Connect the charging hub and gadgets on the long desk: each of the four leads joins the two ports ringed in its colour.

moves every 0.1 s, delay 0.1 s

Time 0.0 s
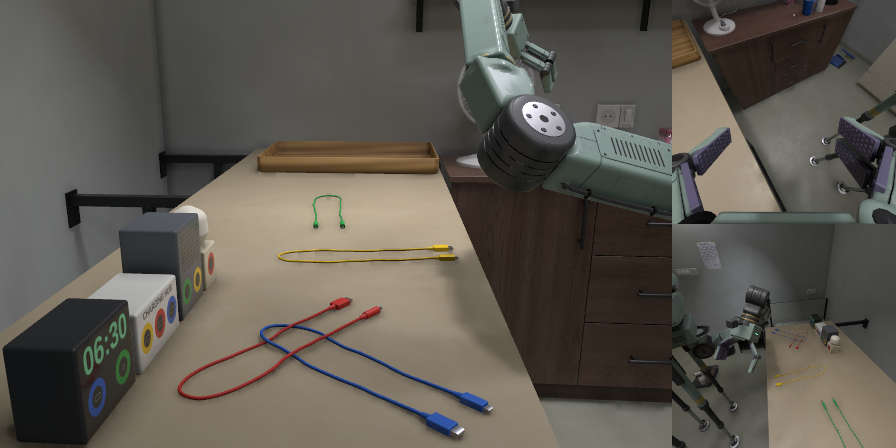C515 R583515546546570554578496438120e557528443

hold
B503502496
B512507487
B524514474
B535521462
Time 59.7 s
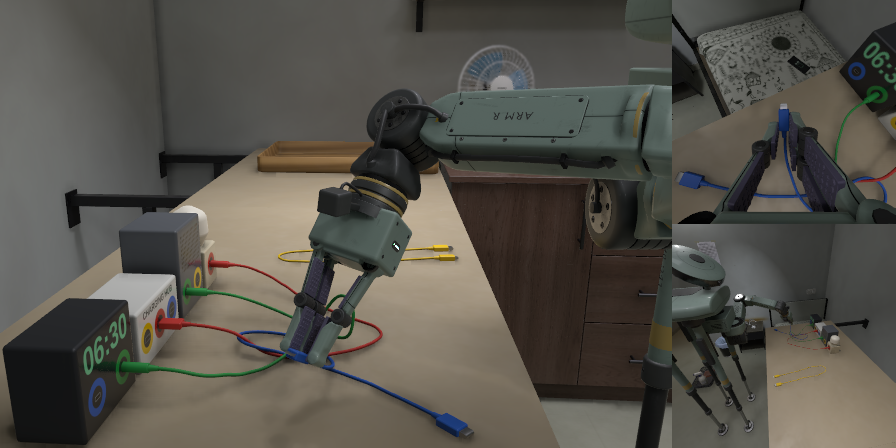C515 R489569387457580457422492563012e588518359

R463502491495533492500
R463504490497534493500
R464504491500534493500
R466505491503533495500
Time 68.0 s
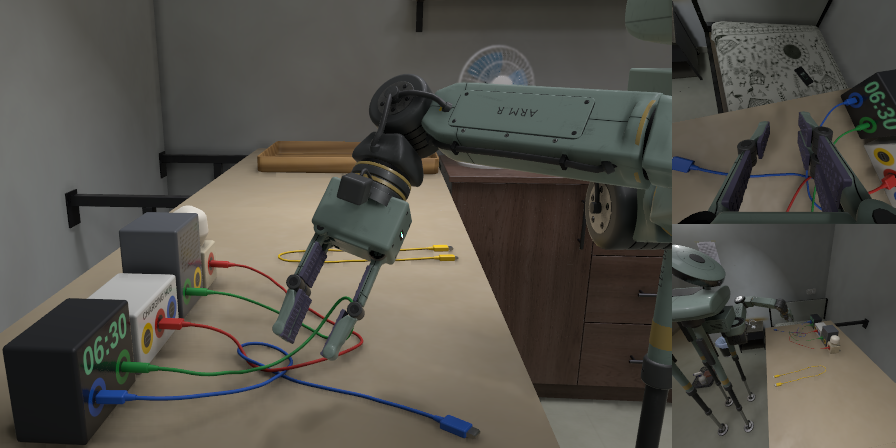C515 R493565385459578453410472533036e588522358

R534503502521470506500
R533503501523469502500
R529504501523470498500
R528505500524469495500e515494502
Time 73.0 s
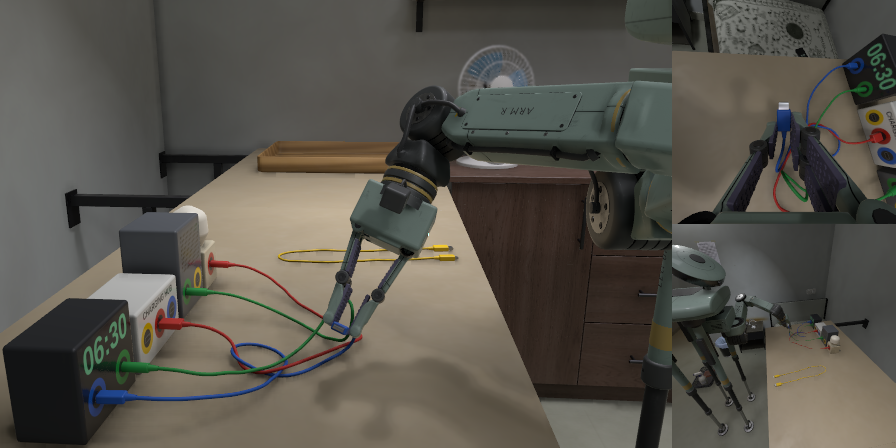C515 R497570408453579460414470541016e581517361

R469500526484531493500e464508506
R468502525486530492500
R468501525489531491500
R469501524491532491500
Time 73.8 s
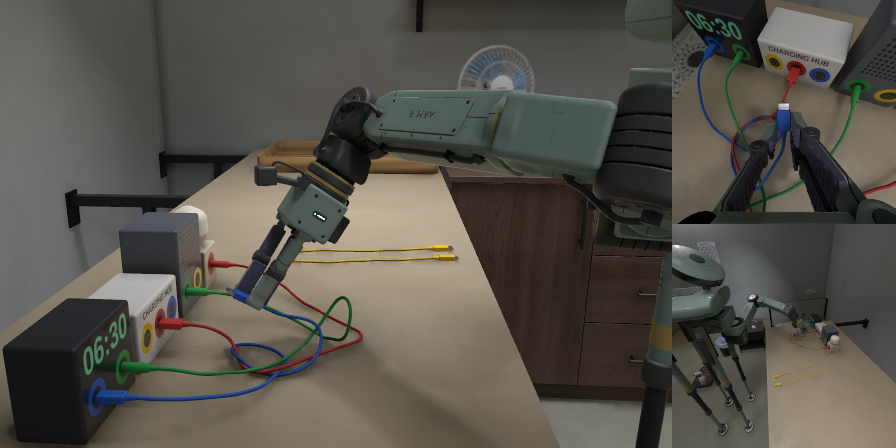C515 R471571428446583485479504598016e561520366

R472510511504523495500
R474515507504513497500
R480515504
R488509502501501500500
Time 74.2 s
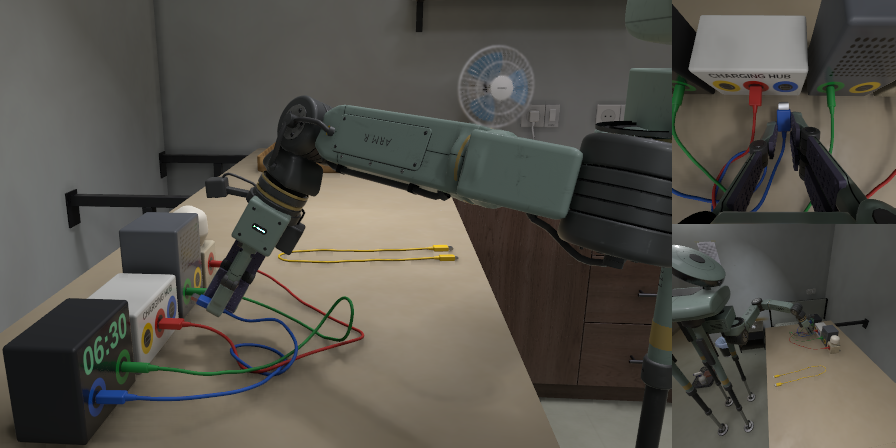C515 R459576433450587504509500600016e555528366

R496504500
R499501500
hold
hold
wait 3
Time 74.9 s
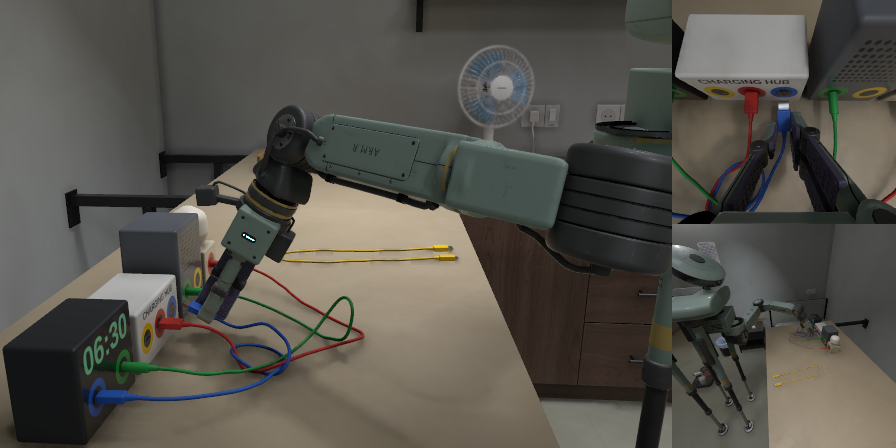C515 R457578433450586505509500600016e553530367

R499501500500500498500
R499502500500500495500
R498502500499500492500
R497500500498500489500
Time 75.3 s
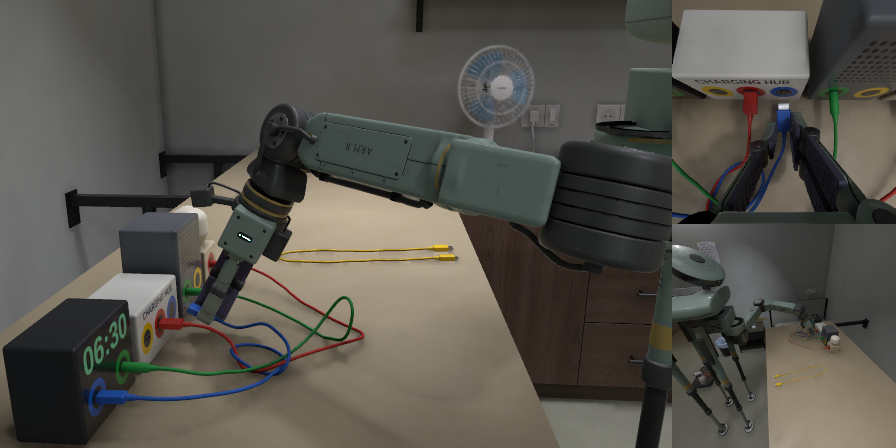C515 R457579433454589504509500600016e551530368

R497499500499501487500
R497498500499500487500
R497498500499500488500
R498497501499500488500
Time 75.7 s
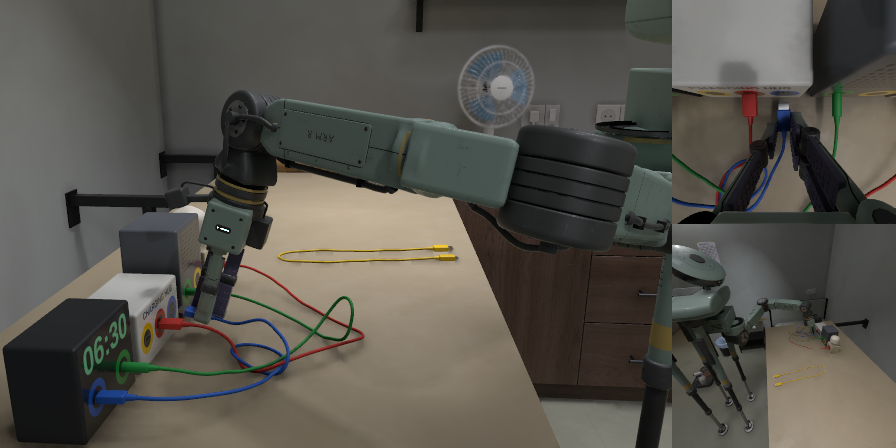C515 R456578433471596503509500600016e544527373

R498497501499500489500
R497497501499500490500
R496498500499500491500
R496498500499500492500
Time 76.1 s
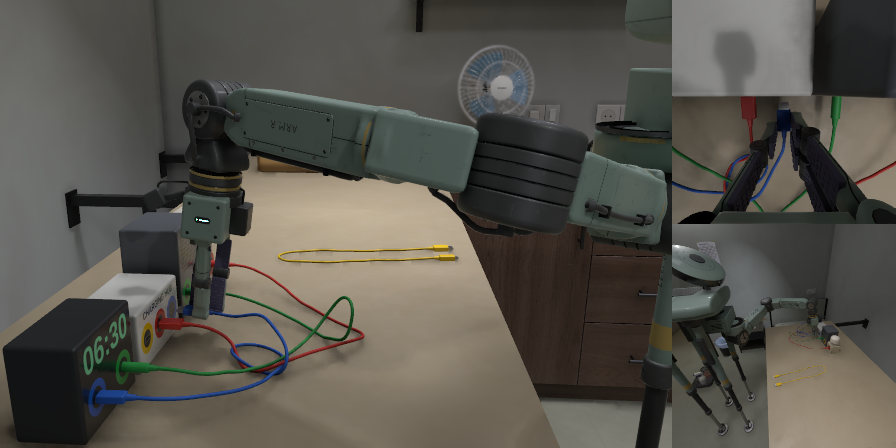C515 R455577433487599502509500600016e537526380

R496498500499500494500
R495499500
R495500500
R495500501500500500500
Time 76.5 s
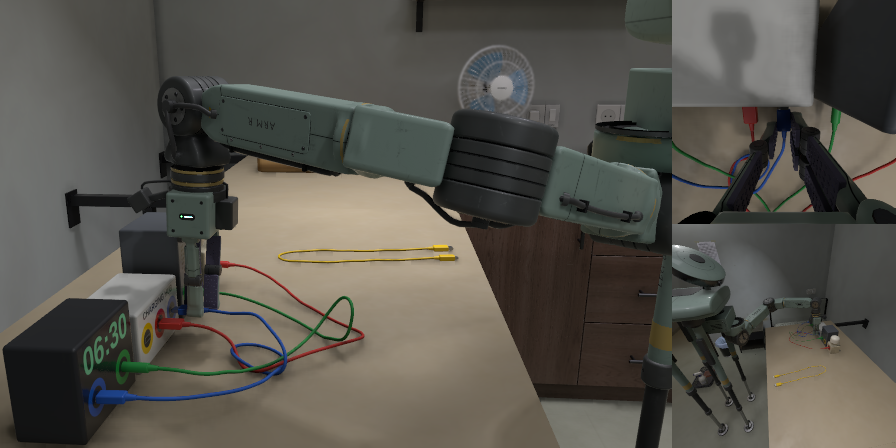C515 R453576433494600500509500600016e532525385

R494500501
R493500501
R493500500
R492501500
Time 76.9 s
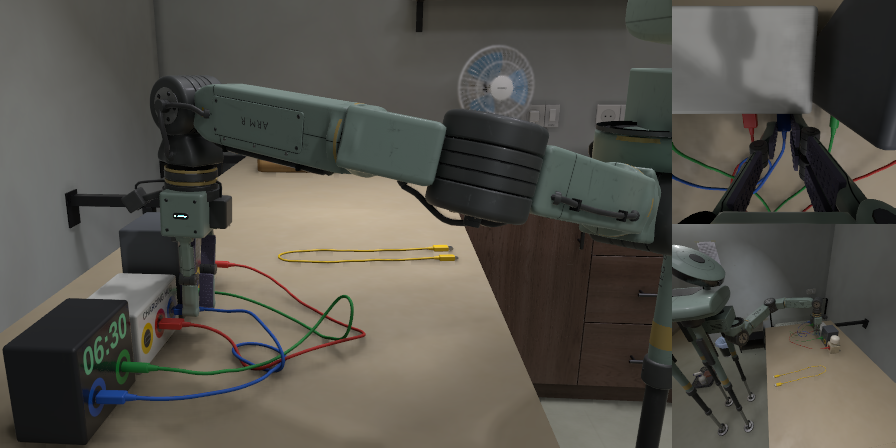C515 R451576434496600500509500600016e531525387

R491501500
R492500501
R491500501
hold
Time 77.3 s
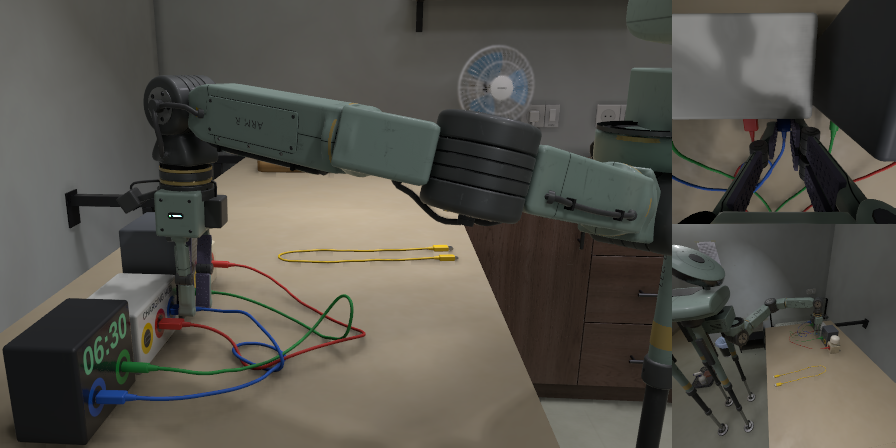C515 R450576434497600500510500600016e529526388

hold
hold
R497501500
R501501500
R502500500
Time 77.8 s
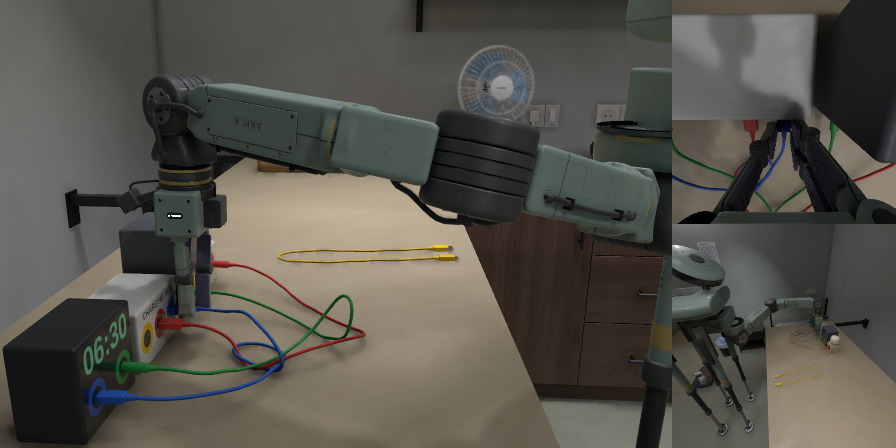C515 R450576433496600500510500600016e530526387

hold
hold
R500500500500500500500
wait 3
R501500500500500500512
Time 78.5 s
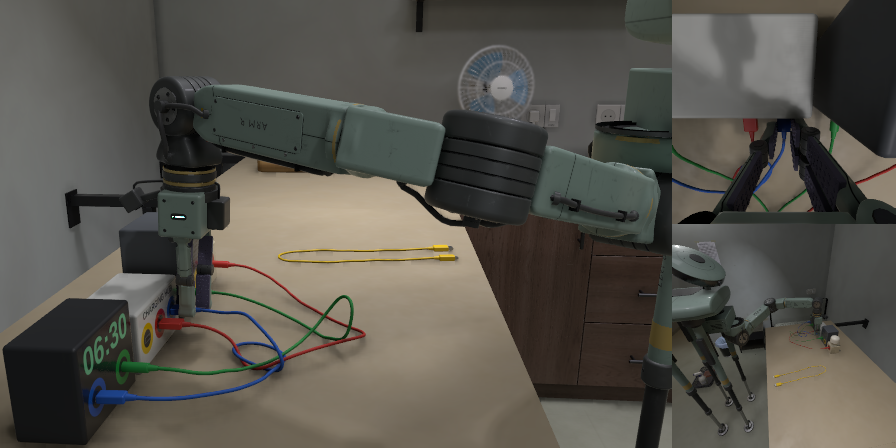C515 R450576434494600500509500600016e531525387

hold
hold
hold
hold
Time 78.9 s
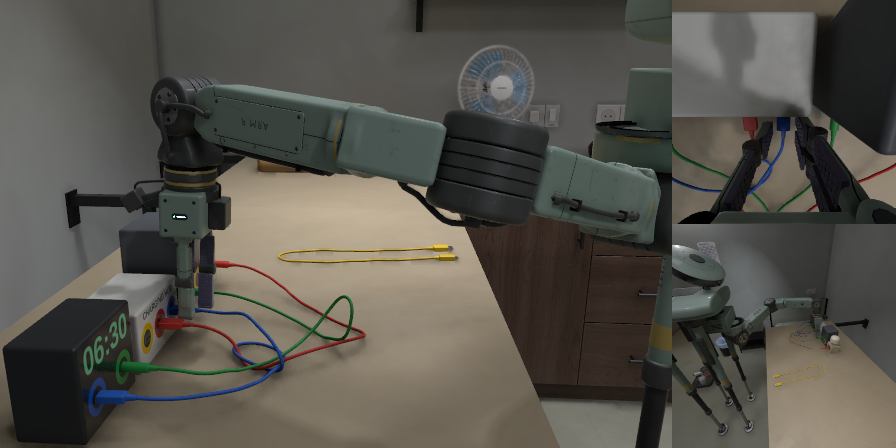C515 R451576434494600500509500600028e531525386

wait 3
R505492500
R511485502500502501500
R520480507498510506500
R528481514497519511508
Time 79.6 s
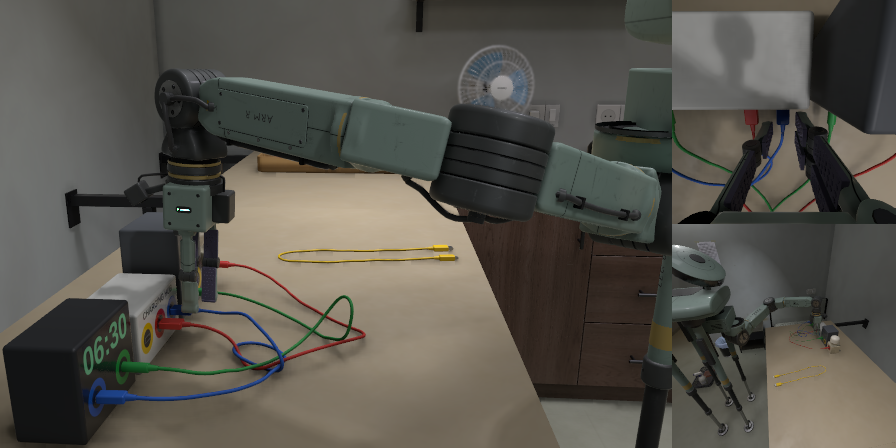C515 R453573434493600500510500599028e532524385

R532484519495525514500
R531489521493527514500
R532493524491528513500
R531495524490528511500
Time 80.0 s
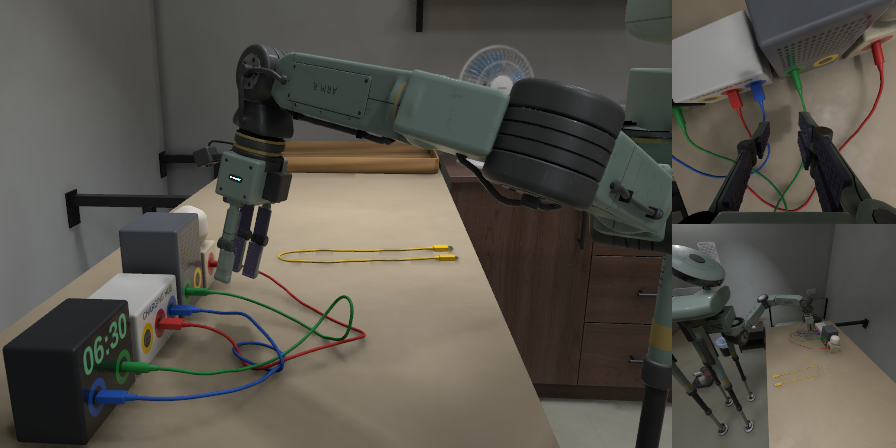C515 R466566441474597498542513590036e544519377

R532497525488528510500e510497494
R533498527487528509500e500508496
R532498527487527508500e496507500
R532499528486527506500e495496506
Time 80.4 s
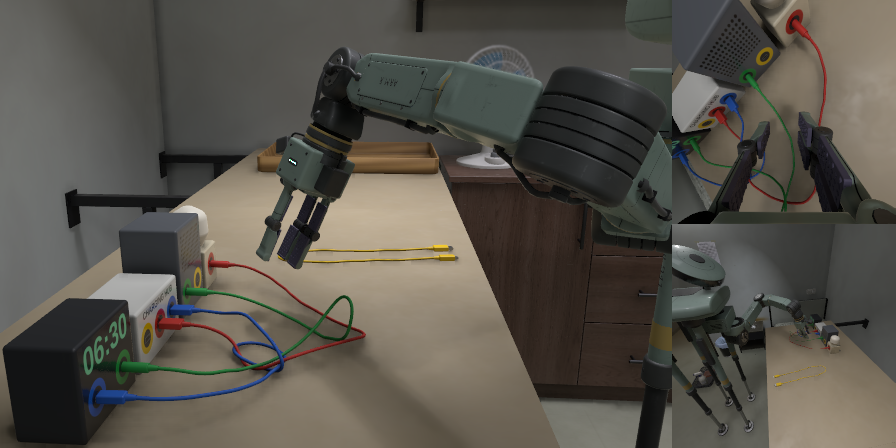C515 R480565452457590496570536562036e548518374

R533499528485526504500e492491510
R532500529484526503500e482500513
R533500530483527501500e477500518
R533501529484527499500
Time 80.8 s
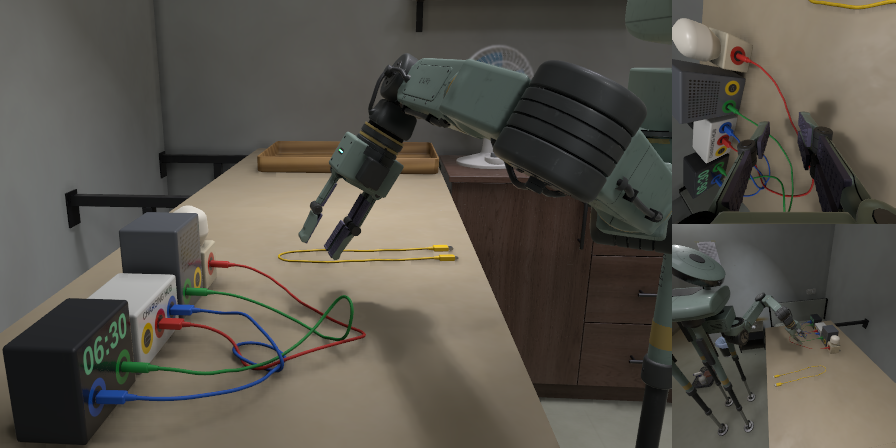C515 R494564464448585496583552520036e544517378

R532501529484527497500
R532501530484527496500
R531501530485527494500
R531502529485527492500
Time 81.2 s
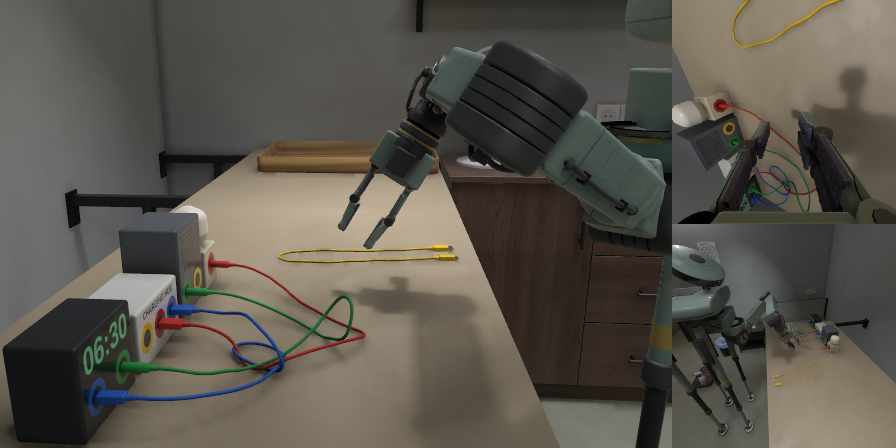C515 R508564477448585496583549473036e536512389

R530502528486527490500
R529502528487527489500
R529503528489529487500
R527503527491529485500
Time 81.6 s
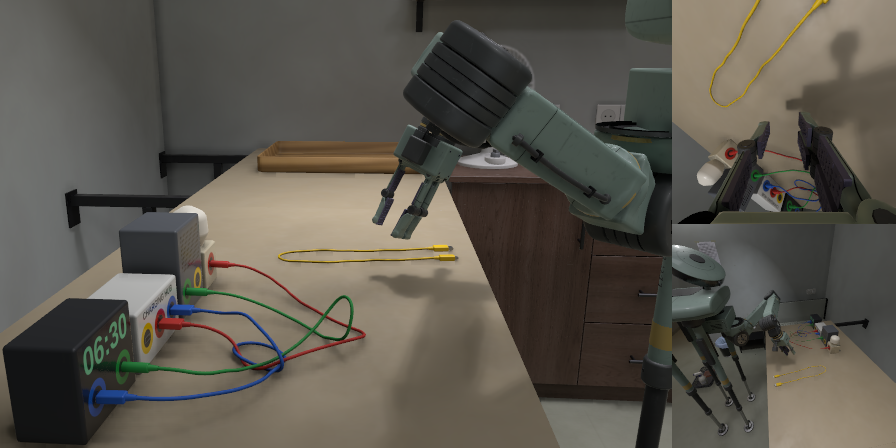C515 R522565489458591496568528432036e528508403

R526504526492529484500
R524505524494528483500e479521526
R523506524496529482500e480524523
R519507521498527482500e485521518
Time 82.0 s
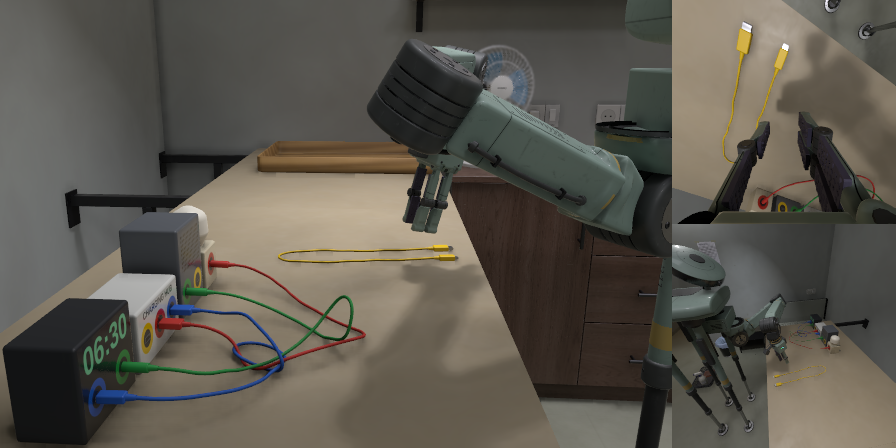C515 R533567500479598498536506407036e519513415

R515509516500521484500e488522512
R511511512501515486500e489524508
R506513507501508492500
R502512502
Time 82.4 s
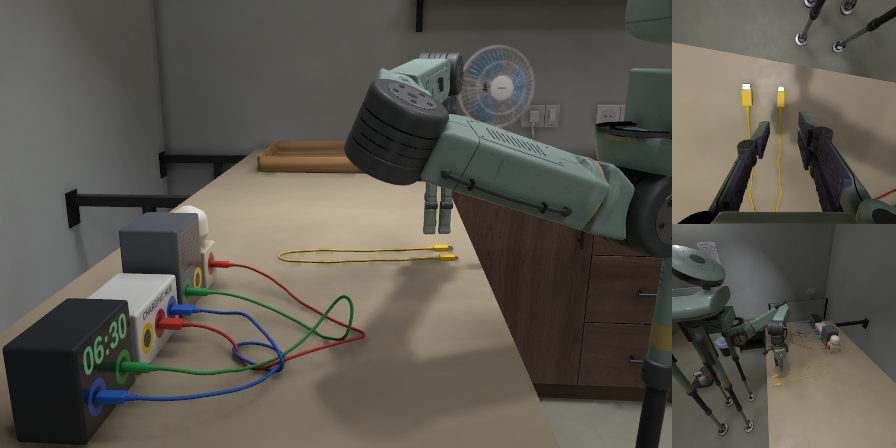C515 R541571508504600500503500400036e513524422

R500507500
hold
hold
hold
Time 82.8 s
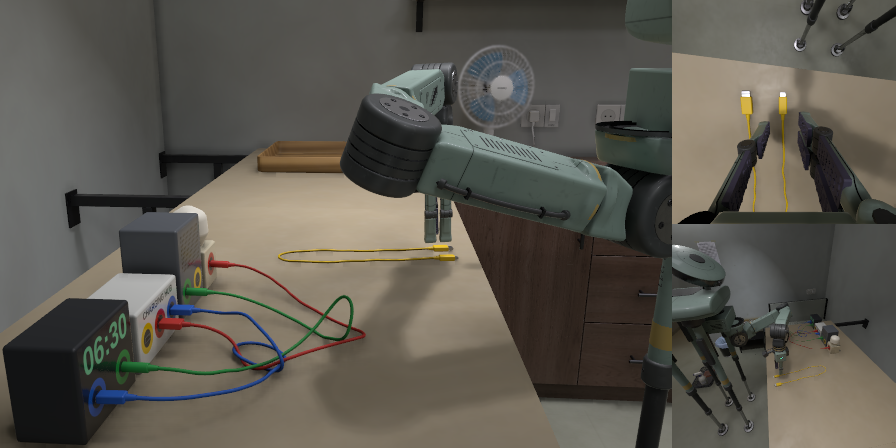C515 R541574508505600500503500400036e512525422

hold
R504507501500500500485
R508515501
R507519501500499500500
R504519501
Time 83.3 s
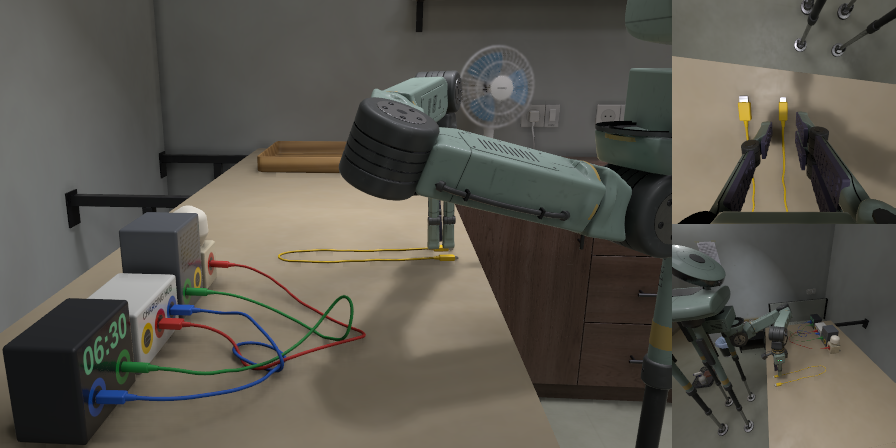C515 R543579508505600500503500400022e512527423

R502516501
R501510500
R500504500
hold
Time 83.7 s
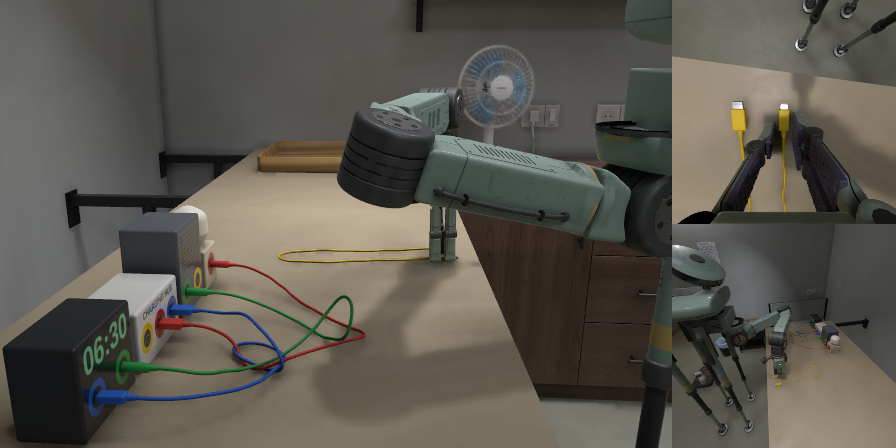C515 R544584508505600500504500400021e511529423

hold
R500500500500500500479
hold
hold
hold
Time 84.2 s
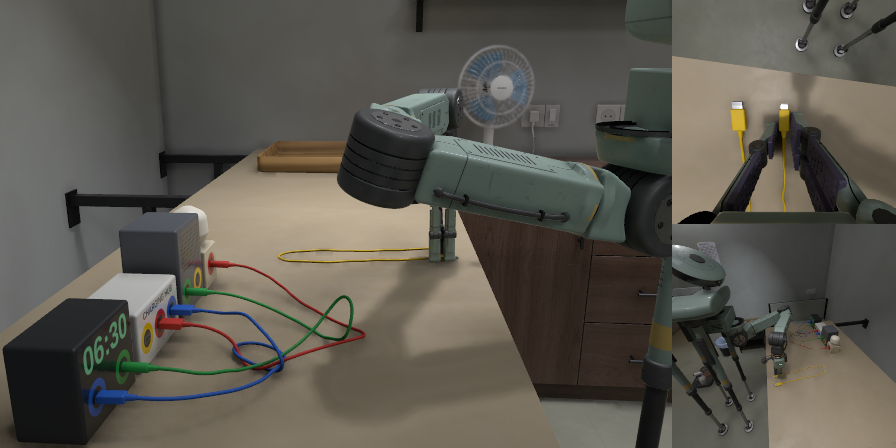C515 R544584508505600500504500400014e511529423

hold
hold
hold
hold
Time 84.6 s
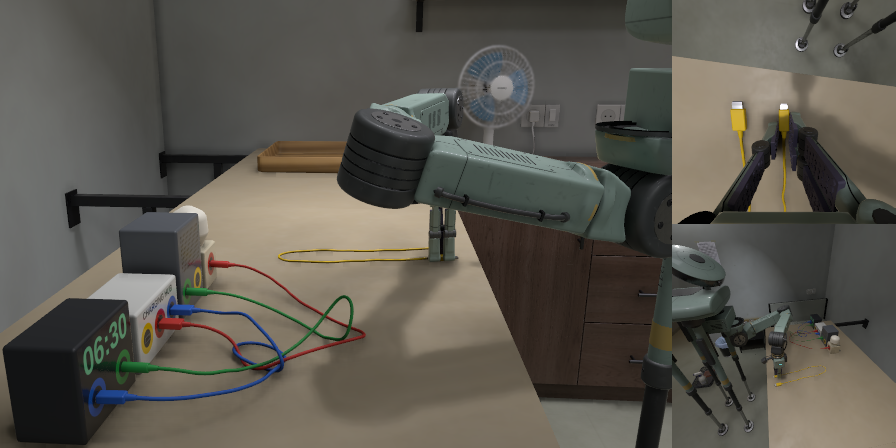C515 R544584508505600500504500400012e511529423

R499491499
R497482497502498501500
R490477492505487504500
R483477487509475507500
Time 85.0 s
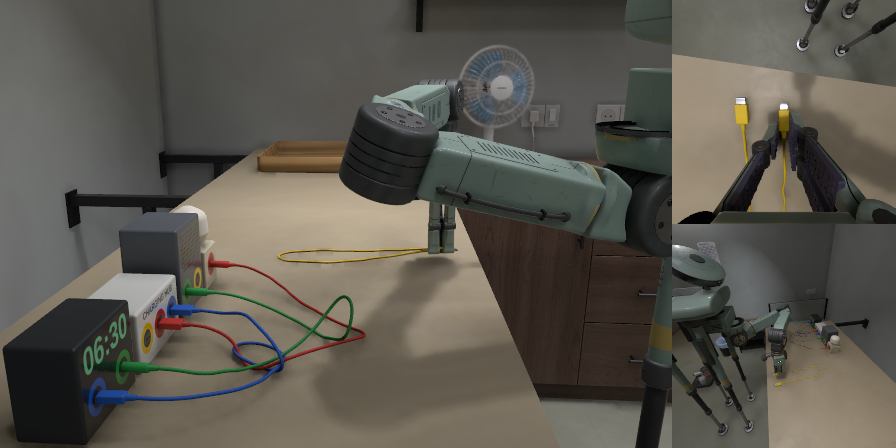C515 R542578507502600504511503401012e513526419

R477482483512469507500
R475487481514467506500
R473491480514466505500
R472494479514466503500
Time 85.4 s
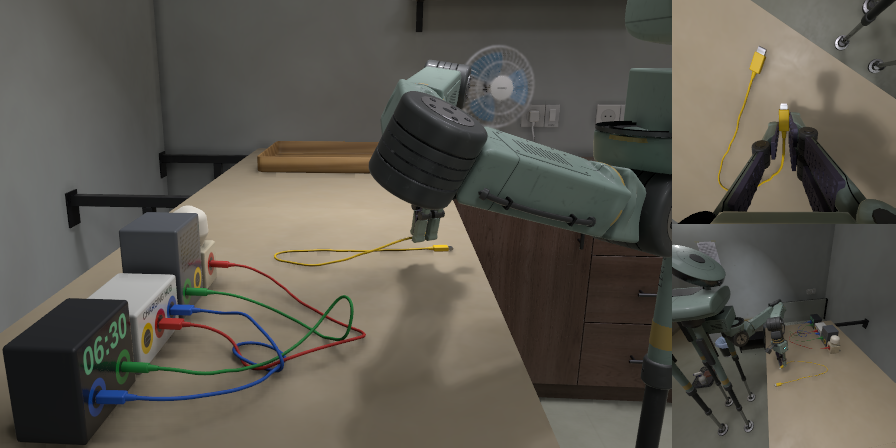C515 R533572500489598519550522416012e520524403

R471495479514466502500
R470496479514467501500
R469497478515467499500
R468498478515467498500
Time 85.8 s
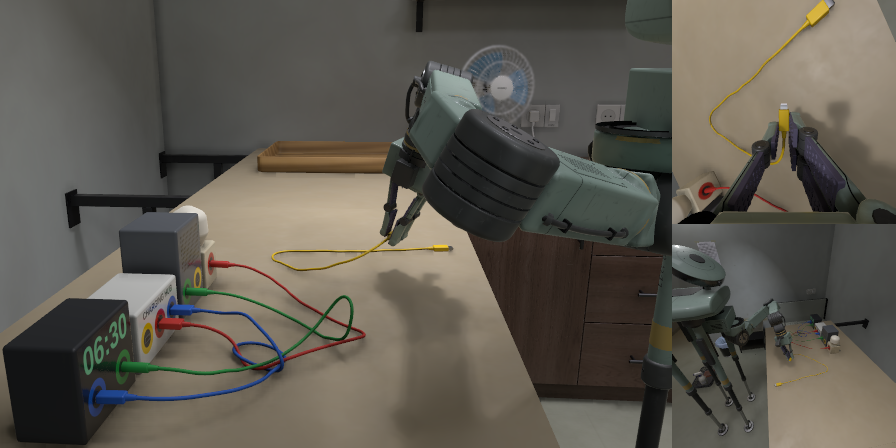C515 R518570490473591531585538464012e534529381

R468498478514467497500
R467499479514468496500
R466500479514468495500
R466500478513467494500
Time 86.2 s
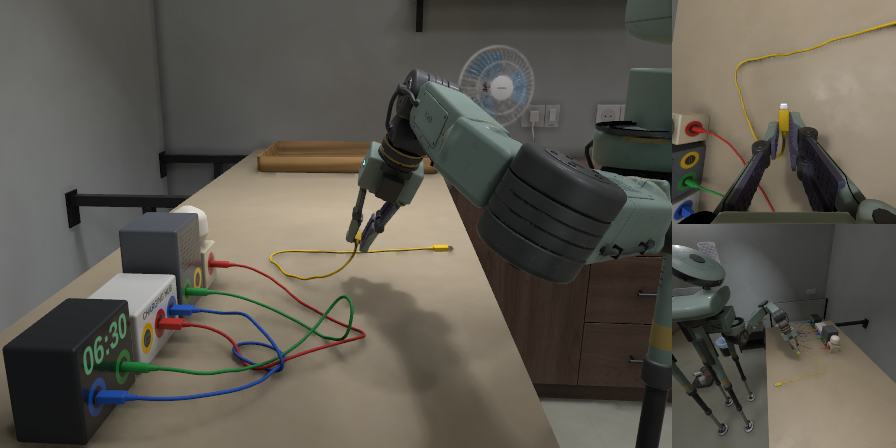C515 R505569482464587535593535509012e542533374

R465500478513466494500
R465501478512466494500e505506495
R465501479511466494500
R466502480510467494500
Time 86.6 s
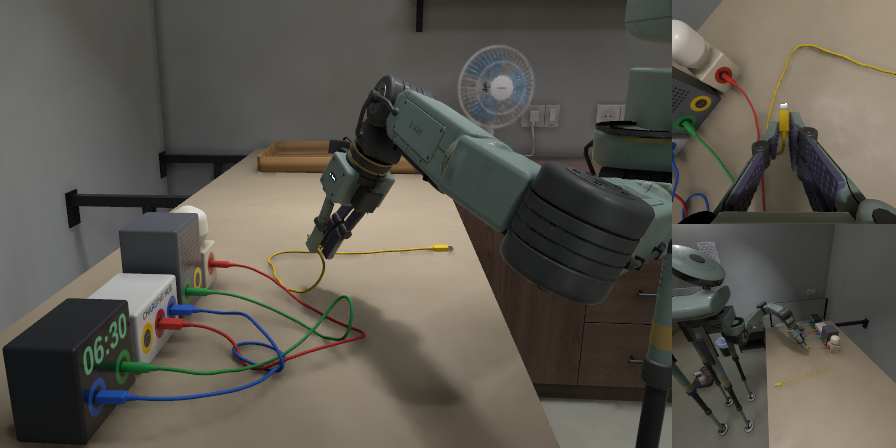C515 R490569472456584530578520559012e546536370

R465503481510465494500
R465504481509464495500
R466505483507466496500
R466506485505467496500
